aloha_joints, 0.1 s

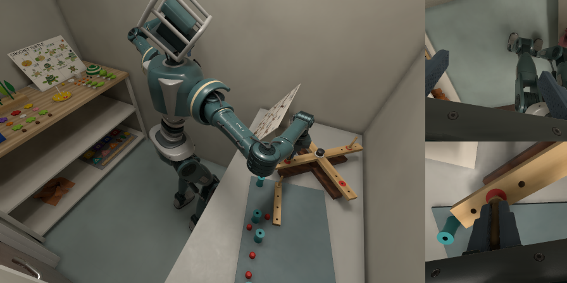R joints 90 102 -98 116 -93 83 -34, 298 -482 142, 0 0 -100, 75 -66 0, 9. L joints 154 85 -119 125 -65 115 -136, 284 362 351, 1 1 -100, -1 -100 -1, 110. Torso joints 433. Base. Camera -358 -762 865, 43 56 -71, 79 -61 0
[2.690, 1.480, -2.078, 2.180, -1.131, 2.005, -2.378, 1.00, 1.577, 1.784, -1.704, 2.029, -1.627, 1.455, -0.601, 0.08, 0.433, 0.000, 0.000, 0.000]

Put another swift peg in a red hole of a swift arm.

[2.690, 1.480, -2.078, 2.180, -1.131, 2.005, -2.378, 1.00, 1.574, 1.783, -1.708, 2.027, -1.629, 1.447, -0.601, 0.00, 0.433, 0.000, 0.000, 0.000]
